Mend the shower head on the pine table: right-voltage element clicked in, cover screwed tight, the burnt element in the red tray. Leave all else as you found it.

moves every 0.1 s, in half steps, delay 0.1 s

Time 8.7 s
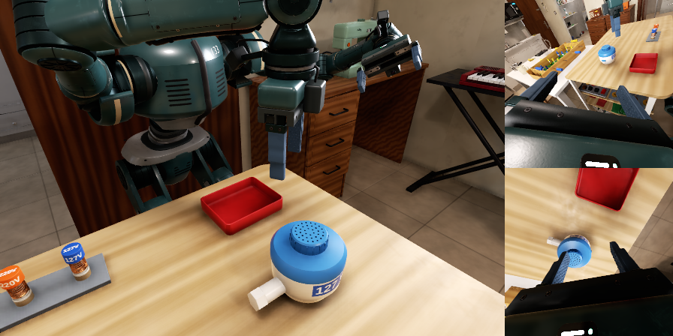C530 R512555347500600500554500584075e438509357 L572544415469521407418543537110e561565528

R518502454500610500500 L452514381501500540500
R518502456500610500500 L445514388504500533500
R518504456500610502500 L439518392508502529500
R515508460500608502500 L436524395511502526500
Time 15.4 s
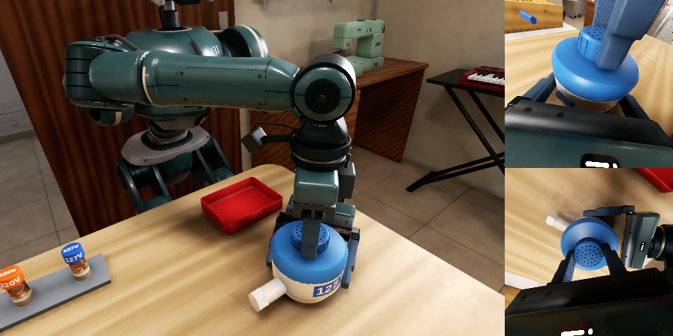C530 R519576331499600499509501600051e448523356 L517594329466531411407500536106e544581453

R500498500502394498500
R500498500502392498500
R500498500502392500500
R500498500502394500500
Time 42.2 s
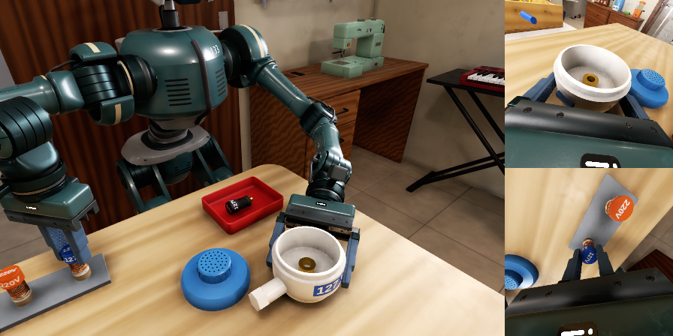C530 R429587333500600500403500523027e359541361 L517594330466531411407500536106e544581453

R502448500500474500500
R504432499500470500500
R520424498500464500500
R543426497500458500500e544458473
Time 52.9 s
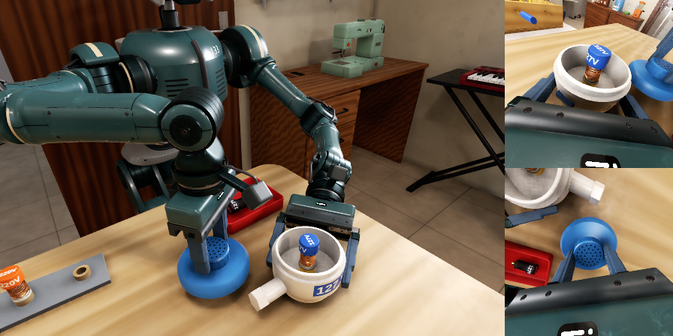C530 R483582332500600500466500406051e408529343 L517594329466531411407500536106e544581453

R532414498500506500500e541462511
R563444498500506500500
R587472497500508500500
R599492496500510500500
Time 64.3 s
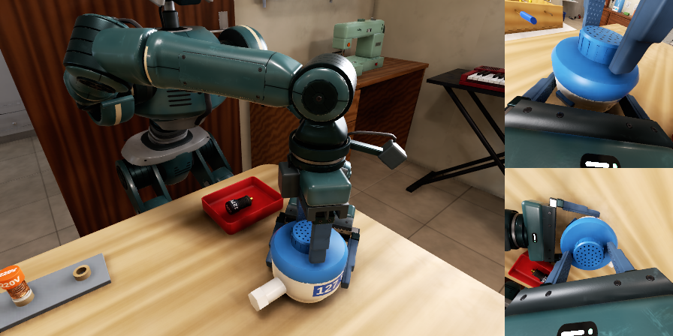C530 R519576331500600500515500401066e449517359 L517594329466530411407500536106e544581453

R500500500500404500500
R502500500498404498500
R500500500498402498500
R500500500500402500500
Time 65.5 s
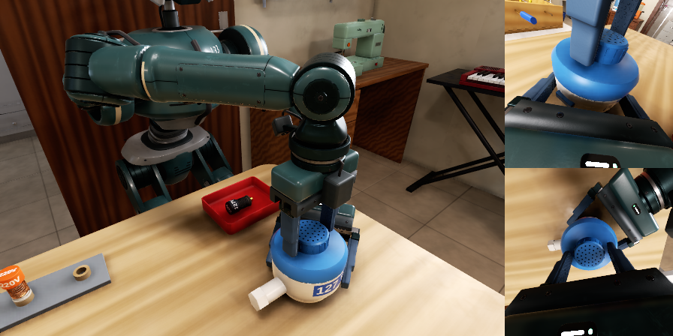C530 R519576331500600500572500569066e448522356 L517594330466530411407500536106e544581453

R500500500498402498500
R500500500498402498500
R502500498500402500500
R500500500500406500494
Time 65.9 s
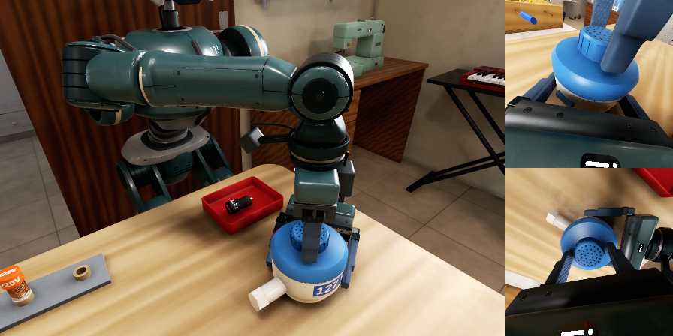C530 R519576331500600500506500600066e447523355 L517594330466530411407500536106e544581453

R500500500500420500500
R500500500500436500500
R502500500500464500500
R500500500
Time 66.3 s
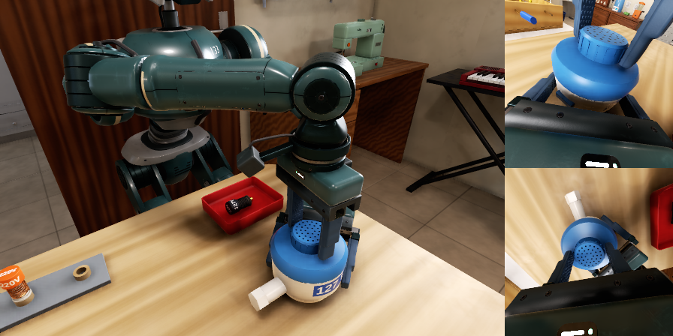C530 R519576331500600500445500584060e448525355 L517594330466530411407500536106e544581453

hold
R500500500500502500460
R500500500500500500460
R500500500500500500460
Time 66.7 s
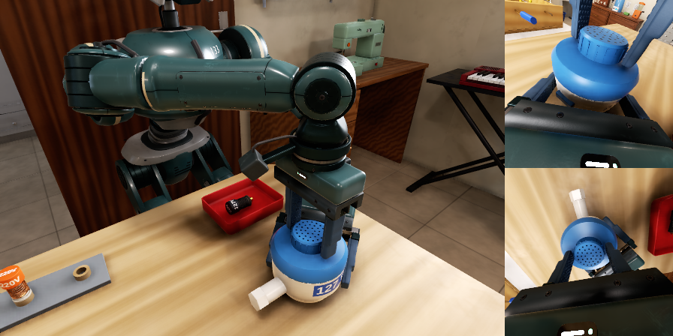C530 R519576331500600500444500583058e448525355 L517594330466530411407500536106e544581453

R500500498500500500490
R500500498500504500490
R500500500500526500490e496490503
R500500500500552500500
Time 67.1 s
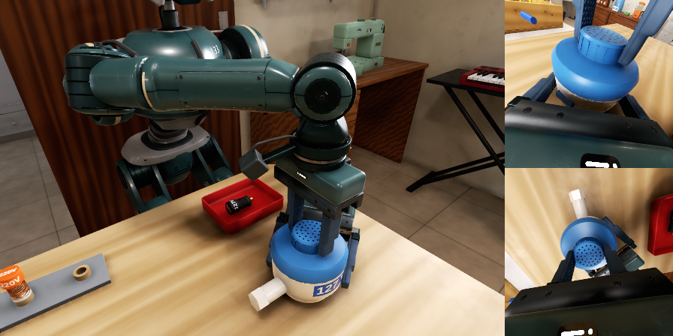C530 R519576331499600500444500583051e448525355 L517594329466530411407500536106e544581453

R500500500500576500500
R500500500500594500500
R500500500500602502500
R500500500500602502500
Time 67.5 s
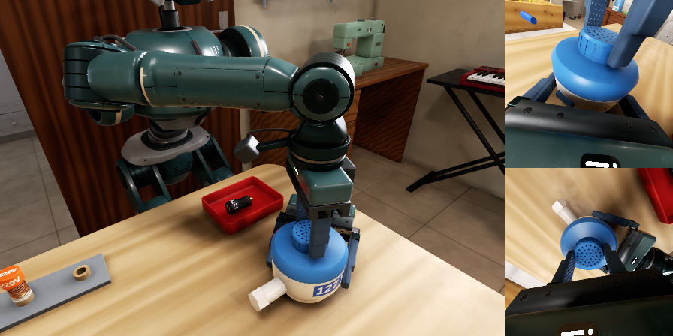C530 R519576331500600500495500600051e447523355 L517594329466530411407500536106e544581453

R500500500500602502500
R500500498500602502500
R500502500500602502500
R500502500500602502500
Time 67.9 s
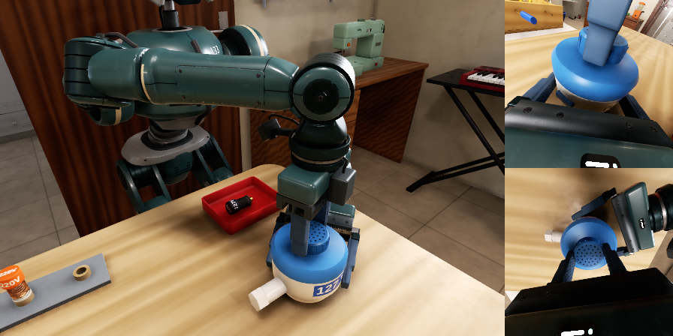C530 R519576331500600500573500568051e448522356 L517594329466530411407499535106e544581453

R500502500500602502500
R500502500500602502500e503488506
R500502500500602502500
R500502500502602502500
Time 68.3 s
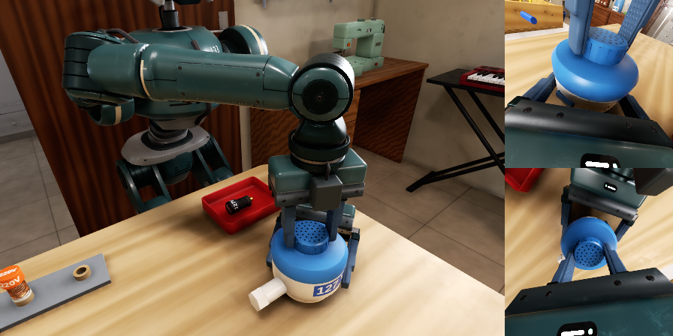C530 R519576331501600500600500507051e448520356 L517594329466530411406500535106e544581453

R500502500502602502500
R500502500502600502500
R500502500502584502500
R500502500502570502500
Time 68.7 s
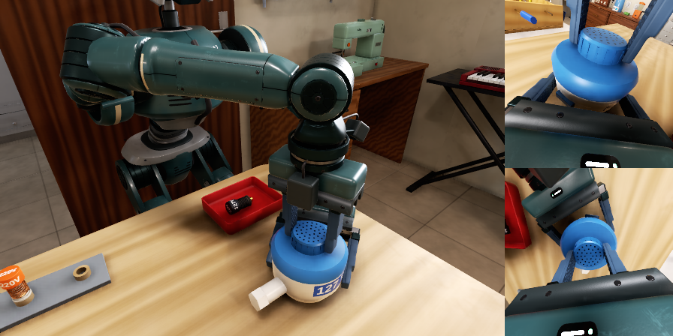C530 R519576331501600500577499436051e448519357 L517594329466530411407499535106e544581453

R498502500502560502500
R498502500502556502500
R498502500502556502500
R500502498502558502500
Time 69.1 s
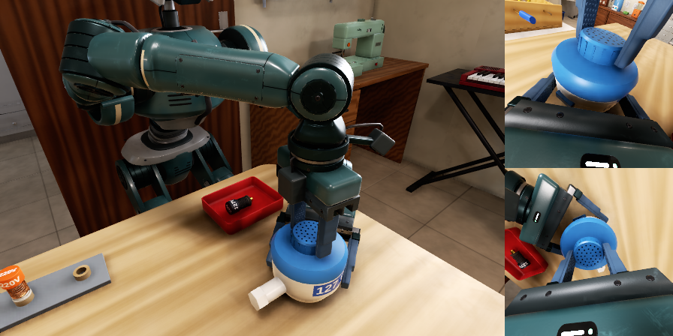C530 R519576331500600500536499407052e448518358 L517594330465531412407499537106e544581453

R502502498502556500500
R500502498500552500514
R500500498500534500500
R500500500500514500500
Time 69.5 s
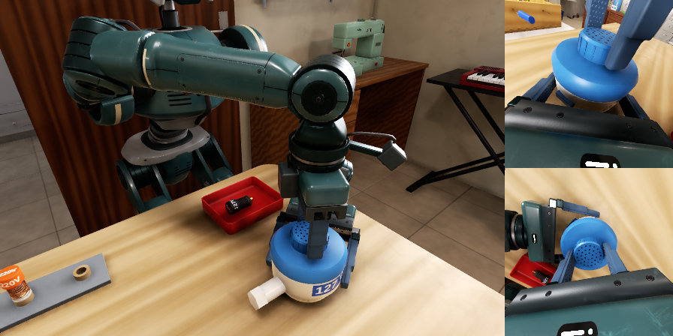C530 R519576331500600500502500400056e448517358 L517594330465531411407500537106e544581453

hold
hold
hold
R500474500 L502500500500500498510
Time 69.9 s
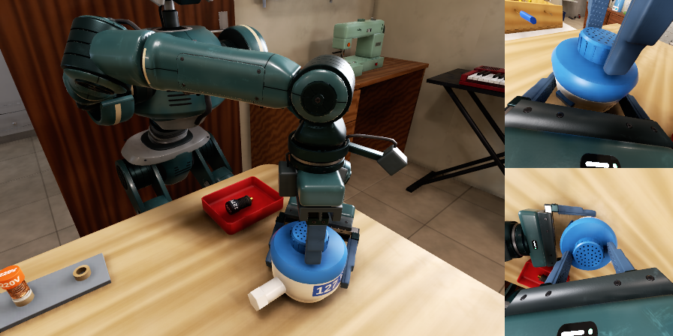C530 R519576331500600500496500400066e448517358 L517594330466530411407500536106e544581453

R500446500
R502428500
R502426500
R500432500 L505496511
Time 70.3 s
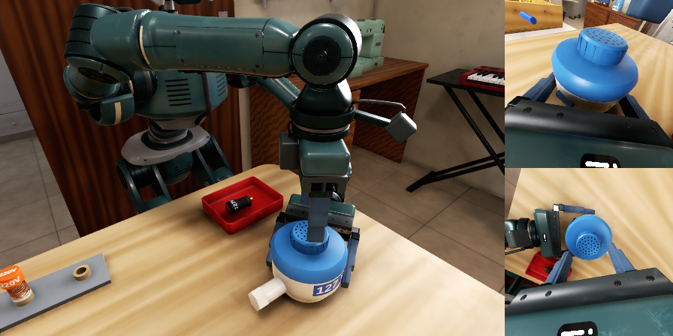C530 R519564331500600500496500400066e449514360 L517594330466531411407500536107e544581453

R500446500 L509492525
R500466500 L512488532
R500484500 L514484534
L517472544
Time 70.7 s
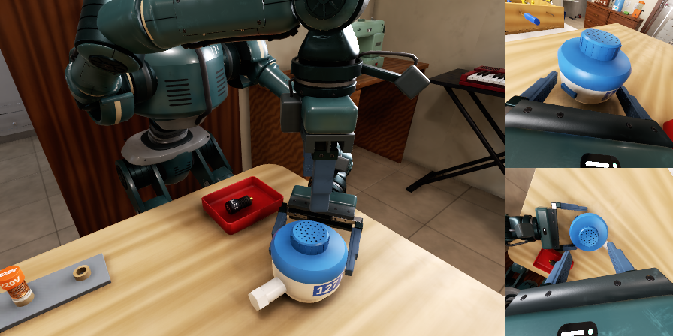C530 R519554331500600500496500400066e452511364 L520591335466531411407500536110e547581457

L520460553
L518446551
R500500500 L515438544
L512444532
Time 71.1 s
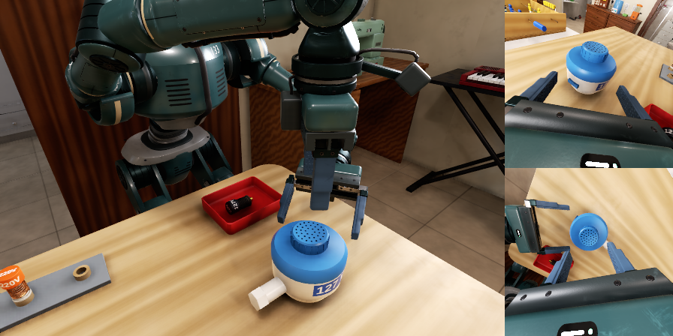C530 R519554331500600500496500400066e452511364 L523582346466531411407500536110e554579466

L508458519
L503476508
hold
hold
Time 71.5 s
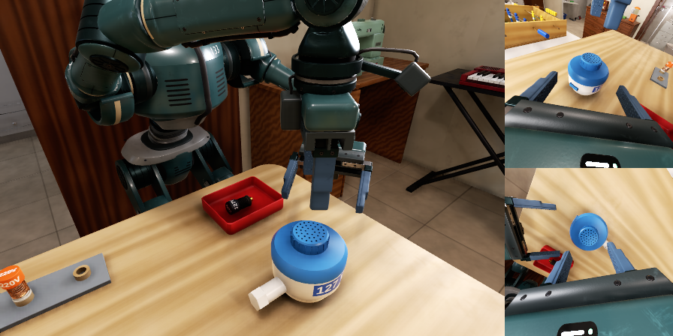C530 R519553331500600500496500400066e452511364 L525574350466531411407500536110e558575470

hold
hold
hold
L498500500
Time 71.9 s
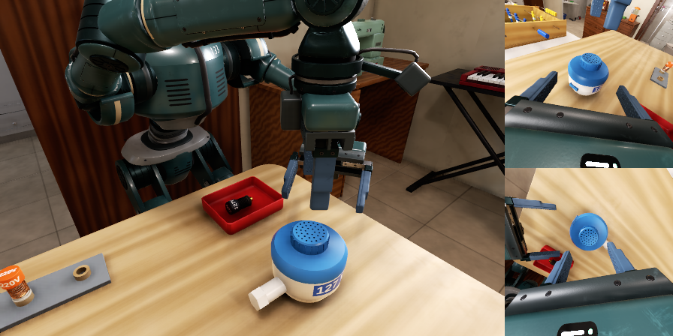C530 R519553331500600500496500400066e452511364 L525574349466531411407500536110e558575470

hold
hold
hold
hold
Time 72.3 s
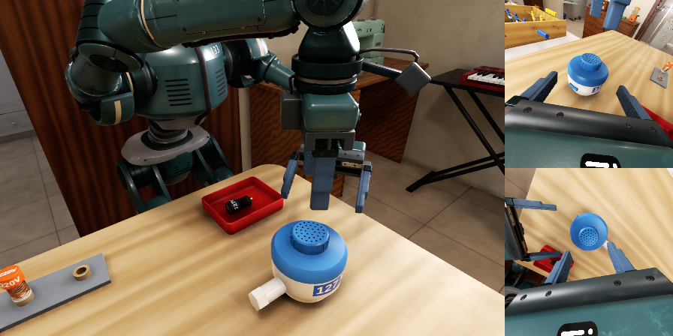C530 R519553331500600500496500400066e452511364 L525574349466531411407500536110e558575470

done
